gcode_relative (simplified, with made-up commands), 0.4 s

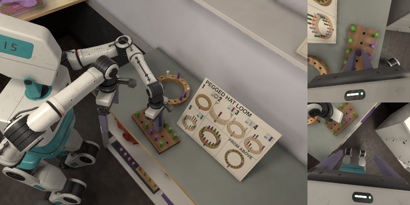R 372 -25 316, 0 0 -100, 0 -100 0, 128. L 559 132 56, 16 -7 -98, -38 -93 0, 24. Base. Camera 590 -592 1178, -6 61 -79, 98 19 8

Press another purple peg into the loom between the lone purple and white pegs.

T2 G91 G1 X0.0 Y0.0 Z4.5 A0.0 B0.0 C0.0 S0.4
